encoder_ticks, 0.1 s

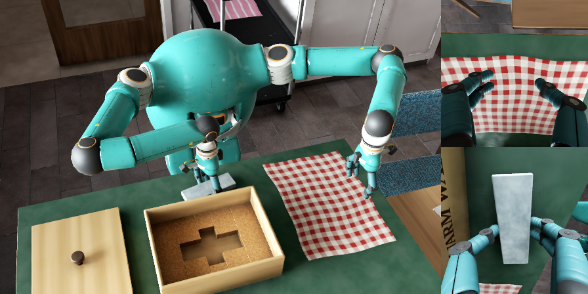R joints 117 59 -71 131 97 -89 -95, 369 -80 21, 1 1 -100, -97 -23 -1, 48, tips 0 -33 146, 12 32 147, -12 32 147. L joints 112 91 -74 105 -78 90 38, 502 341 51, -1 0 -100, 100 -4 -1, 69, tips 0 44 145, 12 -43 146, -12 -43 146. Torso joints 336. Base. Camera 1227 -292 1072, -68 20 -71, 28 96 0
3380,2714,1238,3535,3156,1034,972,48,0,-33,146,12,32,147,-12,32,147,3320,3087,1210,3240,1160,3074,2476,69,0,44,145,12,-43,146,-12,-43,146,336,0,0,2048

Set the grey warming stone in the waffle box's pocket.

3380,2714,1238,3535,3156,1034,972,31,0,-4,135,12,10,140,-12,10,140,3320,3087,1210,3240,1160,3074,2477,70,0,44,146,12,-43,146,-12,-43,146,336,0,0,2048
